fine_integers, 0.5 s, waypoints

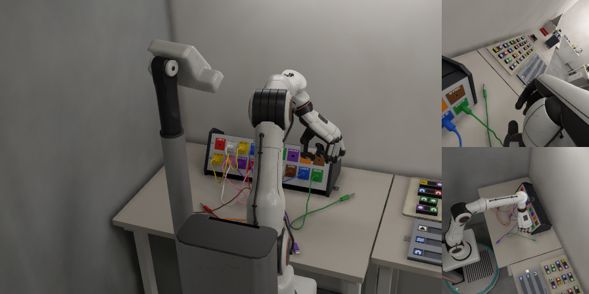R 604 -12 198, -15 11 -98, 11 -99 -13, 16, tips 24 40 155, 24 93 156, 9 62 105, -14 57 94, -30 55 85. Base. Camera -949 -362 1178, 79 36 -50, 38 -92 -7
60439,-1160,19795,-30064,-1833,2096,1625,2396,4005,15462,2428,9341,15636,894,6179,10497,-1407,5684,9367,-3049,5544,8472,0,0,0

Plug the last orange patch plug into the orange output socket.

57519,4239,18632,-26036,-10933,3198,1622,2367,3947,15455,2390,9347,15596,898,6137,10508,-1412,5677,9372,-3024,5603,8416,6,14,-1
